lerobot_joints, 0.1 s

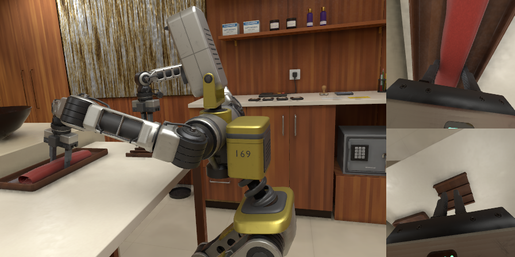R joints 144 35 -126 103 -50 82 -34, 401 -165 98, 0 0 -100, -100 8 0, 16. L joints 113 18 -114 62 -73 76 -46, 604 135 29, 24 2 -97, -97 -6 -24, 52. Torso joints 232. Base. Camera -260 904 341, 38 -90 -20, -92 -38 -7
{"right_j1.pos": 143.5, "right_j2.pos": 35.1, "right_j3.pos": -126.3, "right_j4.pos": 103.5, "right_j5.pos": -49.5, "right_j6.pos": 82.4, "right_j7.pos": -34.0, "right_grip.pos": 14, "left_j1.pos": 113.0, "left_j2.pos": 18.3, "left_j3.pos": -114.1, "left_j4.pos": 62.4, "left_j5.pos": -72.6, "left_j6.pos": 76.3, "left_j7.pos": -46.2, "left_grip.pos": 47, "t1.pos": 231.8, "forward.pos": 0.0, "left.pos": 0.0, "turn_left.pos": 0.0}

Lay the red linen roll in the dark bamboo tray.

{"right_j1.pos": 143.5, "right_j2.pos": 35.1, "right_j3.pos": -126.3, "right_j4.pos": 103.5, "right_j5.pos": -49.5, "right_j6.pos": 82.4, "right_j7.pos": -34.0, "right_grip.pos": 14, "left_j1.pos": 113.3, "left_j2.pos": 18.2, "left_j3.pos": -113.9, "left_j4.pos": 62.2, "left_j5.pos": -72.5, "left_j6.pos": 76.8, "left_j7.pos": -46.3, "left_grip.pos": 60, "t1.pos": 231.9, "forward.pos": -0.2, "left.pos": 0.0, "turn_left.pos": 0.0}
